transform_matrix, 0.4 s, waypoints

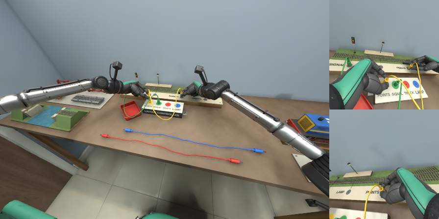R 695 72 59, 10 76 -64, 99 -16 -4, 0, tips 12 36 124, 17 56 125, 7 45 64, -10 42 57, -22 42 51. L 609 241 86, 8 -75 -65, -98 -19 10, 2, tips 12 -34 125, 16 -58 126, 7 -45 65, -10 -42 58, -22 -41 52. Base. Head 15 31. Camera 181 23 418, 70 22 -68, 25 -97 -6
right matrix: 0.132 0.986 0.098 0.695 0.624 -0.160 0.765 0.072 0.770 -0.040 -0.637 0.059; gripper: 0.000; thumb: 0.012 0.036 0.124; index: 0.017 0.056 0.125; middle: 0.007 0.045 0.064; ring: -0.010 0.042 0.057; little: -0.022 0.042 0.051
left matrix: 0.197 -0.977 0.077 0.609 -0.631 -0.187 -0.753 0.241 0.750 0.100 -0.653 0.086; gripper: 0.002; thumb: 0.012 -0.034 0.125; index: 0.016 -0.058 0.126; middle: 0.007 -0.045 0.065; ring: -0.010 -0.042 0.058; little: -0.022 -0.041 0.052
base: 0.000 0.000 0.000
head: 0.257 0.538

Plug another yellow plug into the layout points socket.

right matrix: 0.146 0.985 0.088 0.695 0.630 -0.161 0.759 0.072 0.762 -0.055 -0.645 0.041; thumb: 0.022 0.079 0.098; index: 0.026 0.015 0.096; middle: 0.007 0.045 0.062; little: -0.021 0.042 0.051
left matrix: 0.198 -0.977 0.076 0.610 -0.631 -0.187 -0.753 0.242 0.750 0.101 -0.653 0.085; gripper: 0.000; thumb: 0.013 -0.042 0.123; index: 0.017 -0.050 0.124; middle: 0.006 -0.045 0.064; ring: -0.010 -0.043 0.058
base: 0.000 0.000 -0.001
